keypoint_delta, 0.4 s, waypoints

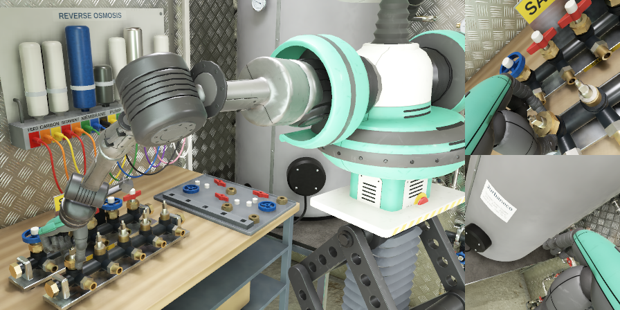R 449 111 1272, 0 100 -1, -13 1 99, 96, tips 15 -12 123, 21 106 124, 4 106 125, -13 107 122, -28 104 102. L -335 513 802, 0 100 0, 78 0 -62, 14, tips 15 -27 124, 15 -67 125, 6 -45 63, -10 -43 56, -22 -42 51. Base. Camera 597, 0 32 95, 100 -1 0

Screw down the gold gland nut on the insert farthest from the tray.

R500500500 L499500500506500497497500504t500504499i500496500m500500500r500500500l500500500 B500500500
